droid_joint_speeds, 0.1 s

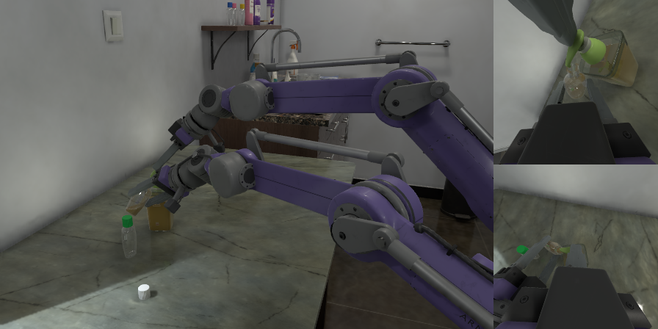R joints 15 39 88 24 41 -32, 745 -320 177, 69 6 -72, 10 -100 1, 0. L joints -33 65 88 -47 32 -2, 760 -256 112, 85 -14 -51, -50 -53 -69, 42. Torso joints 245. Camera 219 523 524, 30 -89 -33, -95 -32 1

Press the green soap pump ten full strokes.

[0.00, 0.00, 0.00, 0.00, 0.00, 0.00, 1.00, 0.00, 0.00, 0.00, 0.00, 0.00, 0.00, 0.54, 0.000]
